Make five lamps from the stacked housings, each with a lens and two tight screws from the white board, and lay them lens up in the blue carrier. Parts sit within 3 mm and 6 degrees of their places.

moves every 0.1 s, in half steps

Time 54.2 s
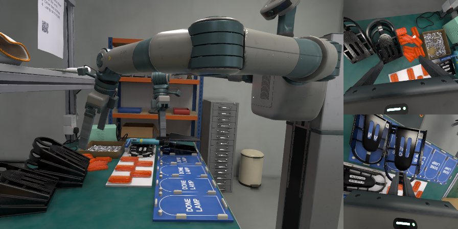C507 R492553473508597478522477405013e502464568 L432541425467592521504479598128e520475356

R531556517547532494500 L443508464462456496500
R524556513532522496500e482508421 L458504472468464496500
R514548508519512497500 L474502483478476498500
L487506494
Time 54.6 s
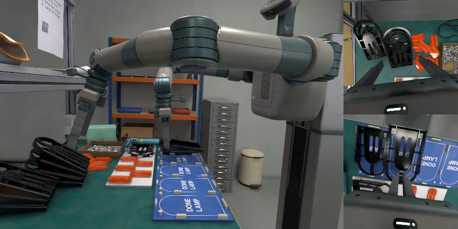C507 R496563475509600499506499400013e499464554 L423542419468595495481499598128e512471370

R504510501 L496506499
hold
L501500502500500500500
L501500502
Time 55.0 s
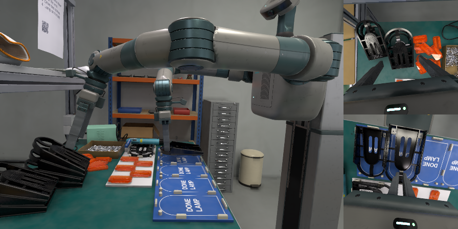C507 R496565475510600501506500400013e499464553 L422543418468595492479501598128e511471372

hold
hold
R501512502 L498518501501500498500
R499526504 L494536500501500496500e489518524
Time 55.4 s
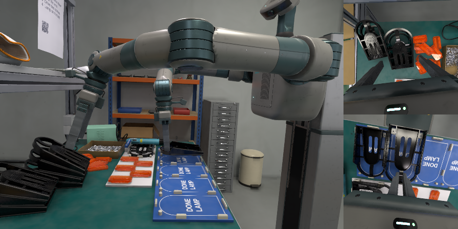C507 R496565475510600500506500400013e499465553 L421544419469595493479501598128e511472373

R499538504 L490552499
R499542502498500501500 L486554498
R502536501 L486552496
R502528501 L488544499
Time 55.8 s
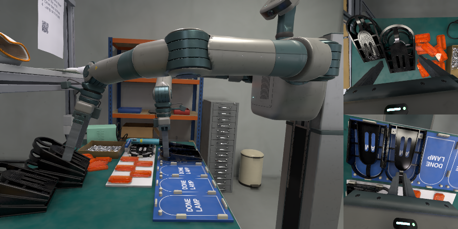C507 R496572475509600500506499400013e498470552 L419554418471595493479501598128e509476376

R501516502500500500500 L492528498
hold
hold
hold
